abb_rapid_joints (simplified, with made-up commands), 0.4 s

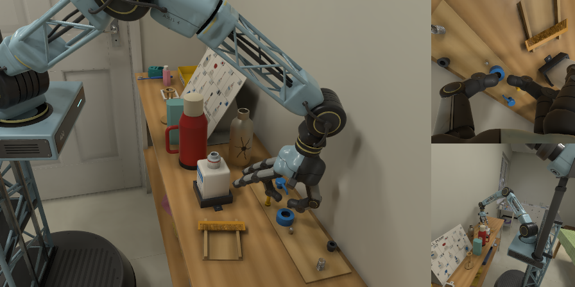R joints 34 51 23 80 -18 62 -156, 761 -251 98, -15 9 -99, -83 53 17, 15, tips 0 -21 158, 30 124 157, 0 17 160, -30 124 157. Torso joints 494. Base. Camera 500 -932 714, 10 84 -53, 100 -9 4
MoveAbsJ [34.5,51.3,23.2,80.0,-17.9,62.3,-155.5], v10, fine, tool0;
g_MoveTo 14.7;
Set_thumb [0.0,-20.7,157.5];
Set_index [30.3,124.3,156.8];
Set_middle [0.0,17.3,159.9];
Set_ring [-30.3,123.9,157.1];
Set_torso [494.4];
Set_base [0.0,0.0,0.0];

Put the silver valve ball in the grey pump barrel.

MoveAbsJ [33.7,57.6,22.2,74.1,-18.9,61.9,-156.1], v150, fine, tool0;
g_MoveTo 14.8;
Set_thumb [0.0,-20.4,157.5];
Set_index [30.3,124.6,156.5];
Set_middle [0.0,17.7,160.1];
Set_ring [-30.3,124.3,156.8];
